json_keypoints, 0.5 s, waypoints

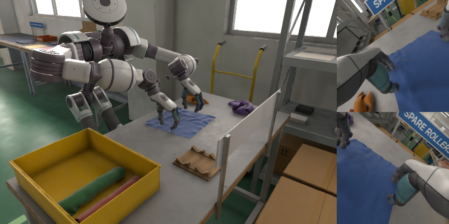R 693 -93 884, 0 0 -100, 100 8 0, 50, tips 21 23 153, 30 93 154, 6 93 154. L 680 142 890, -1 0 -100, -100 -9 1, 52, tips 21 -21 153, 30 -94 154, 6 -94 155. Base. Camera 1385 -961 1465, -56 71 -42, 78 62 1
{"right": {"points": [693.4, -93.2, 1003.7, 658.1, -96.1, 883.8, 727.9, -90.1, 883.6], "thumb": [21.4, 22.8, 152.7], "index": [29.8, 93.0, 154.3], "middle": [6.1, 93.4, 154.0]}, "left": {"points": [681.3, 142.2, 1010.0, 644.5, 138.5, 890.3, 716.1, 145.0, 889.6], "thumb": [21.4, -21.5, 153.5], "index": [29.5, -94.0, 154.5], "middle": [6.2, -93.5, 154.9]}, "base": [0.0, 0.0, 0.000]}

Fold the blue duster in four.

{"right": {"points": [694.3, -92.6, 1000.6, 658.8, -95.4, 880.8, 728.8, -89.5, 880.5], "thumb": [21.6, 22.6, 152.7], "index": [29.8, 93.1, 154.2], "middle": [6.1, 93.6, 154.1]}, "left": {"points": [681.3, 142.1, 1004.7, 644.5, 138.7, 885.0, 715.9, 145.0, 884.4], "thumb": [21.3, -21.4, 153.4], "index": [29.5, -93.8, 154.6], "middle": [6.2, -93.7, 155.0]}, "base": [0.1, 0.0, 0.000]}
